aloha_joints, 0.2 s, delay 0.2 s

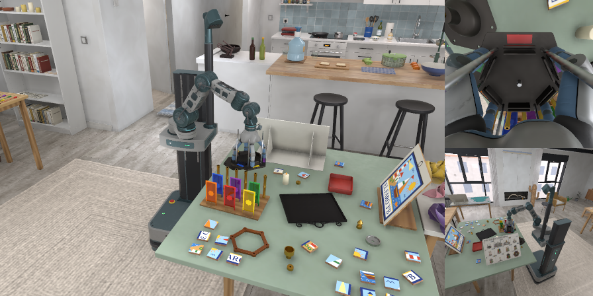R joints -38 -36 26 92 0 62 49, 307 503 949, 0 -1 -100, 91 41 -1, 141, tips 0 -79 157, 81 0 158, 0 82 158, -80 0 158. Torso joints 587. Base. Camera 1860 813 1801, -85 -25 -45, -28 96 0
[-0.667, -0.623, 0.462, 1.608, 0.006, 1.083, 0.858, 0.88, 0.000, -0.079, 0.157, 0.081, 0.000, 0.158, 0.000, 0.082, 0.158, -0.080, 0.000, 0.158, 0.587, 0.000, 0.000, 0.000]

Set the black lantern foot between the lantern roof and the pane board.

[-0.700, -0.611, 0.623, 1.579, 0.006, 0.942, 0.853, 0.79, 0.000, -0.051, 0.158, 0.036, 0.001, 0.158, 0.000, 0.036, 0.158, -0.035, 0.001, 0.158, 0.588, 0.000, 0.000, 0.000]
